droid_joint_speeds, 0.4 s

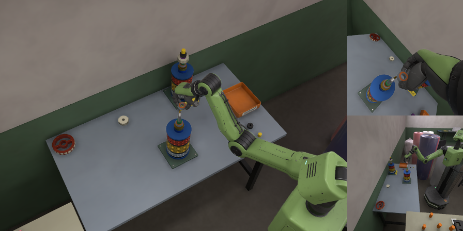R joints 62 -1 82 -107 -1, 679 -147 374, 1 0 -100, 100 3 1, 28, tips 15 24 124, 24 67 126, 7 67 125, -10 42 56. Torso joints 663. Base. Camera 123 600 1590, 37 -45 -81, -76 -65 2

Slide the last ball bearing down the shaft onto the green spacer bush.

[-0.05, -0.05, -0.01, 0.05, -0.02, 0.86, 0.000, 0.000, 0.000, 0.000, 0.000, 0.000, 0.000, 0.000, 0.000, 0.000, 0.000, 0.000, 0.000, 0.000, 0.000, 0.000]
